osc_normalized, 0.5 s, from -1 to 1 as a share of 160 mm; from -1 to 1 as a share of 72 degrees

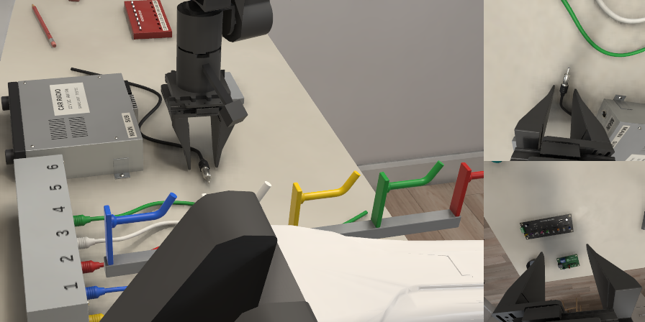R 398 -297 917, -4 1 -100, 0 100 1, 75. L 381 350 815, -1 -4 -100, -100 5 0, 34. Camera 161 -499 1415, 25 79 -56, 96 -27 6

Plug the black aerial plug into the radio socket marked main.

[0.000, 0.000, 0.000, 0.000, 0.000, 0.000, -1.00, 0.009, 0.004, -0.019, 0.002, -0.003, 0.002, 0.94]
